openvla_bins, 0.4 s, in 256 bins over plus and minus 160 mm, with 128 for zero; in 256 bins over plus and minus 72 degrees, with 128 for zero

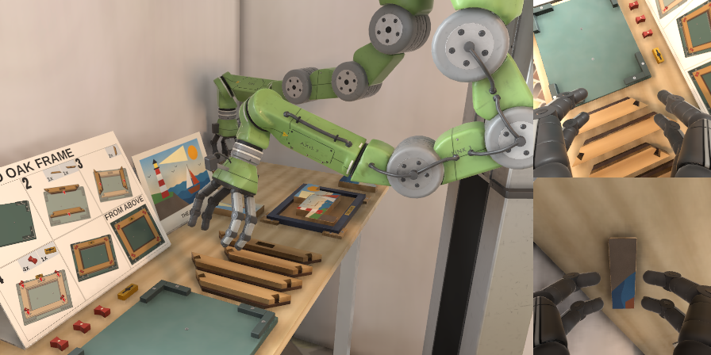R -132 -55 1691, -2 94 34, 53 30 -79, 48, tips 18 -32 131, 18 32 131, -18 32 131, -18 -32 130. L -100 106 983, -37 93 0, -67 -27 69, 91, tips 18 54 147, 18 -53 147, -18 -54 147, -18 54 147. Base. Camera 570, 2 -94 -34

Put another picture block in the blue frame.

128 129 128 128 128 128 97 128 128 128 128 128 128 128 128 128 128 128 128 128 128 128 128 128 128 184 128 128 128 128 128 128 128 128 128 128 128 128 128 128 128
